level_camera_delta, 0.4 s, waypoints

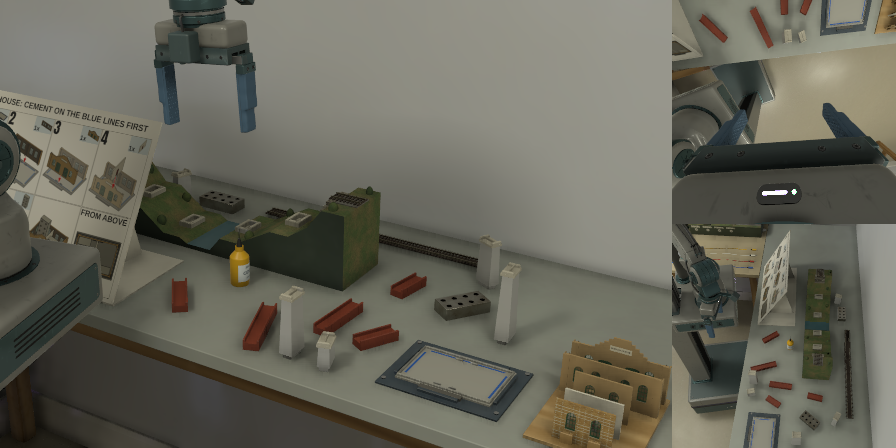R -153 405 1263, 7 99 -7, 85 -10 -51, 110. Camera 788, 1 40 92, 100 -2 0

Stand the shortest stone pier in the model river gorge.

R550520520494539491500
